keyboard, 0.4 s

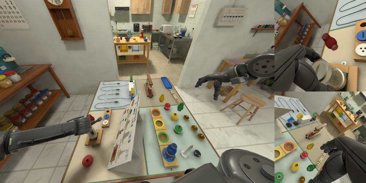R 326 280 334, 0 100 0, -35 0 94, 81, tips 13 -10 103, 18 89 104, 3 90 105, -11 90 102, -24 88 86. L -304 565 289, 5 100 1, 77 -3 -64, 58, tips 13 -4 105, 19 -74 105, 5 -75 105, -8 -34 52, -18 -34 47. Base. Camera 685, 0 65 76, 100 0 0

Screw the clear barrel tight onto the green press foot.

R> d1 w1 L> a6 s1 q47 j1 x1 index 1 0 0 ring 0 0 4 little 1 0 4
